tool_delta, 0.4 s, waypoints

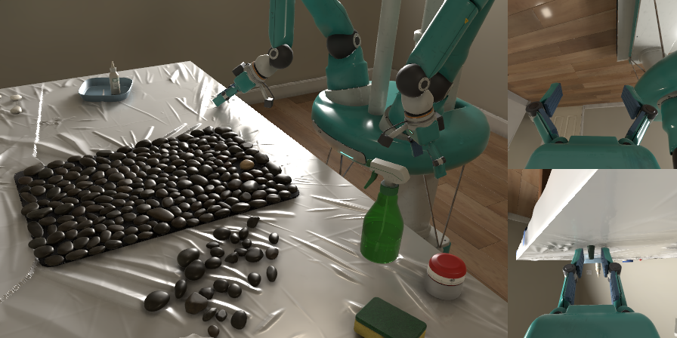R -89 631 1539, -73 65 22, -29 0 -96, 30. L 428 631 1142, 33 94 8, -23 0 97, 96. Camera 1404, 1 49 87, 100 -2 0

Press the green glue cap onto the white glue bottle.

R500500501500500500470
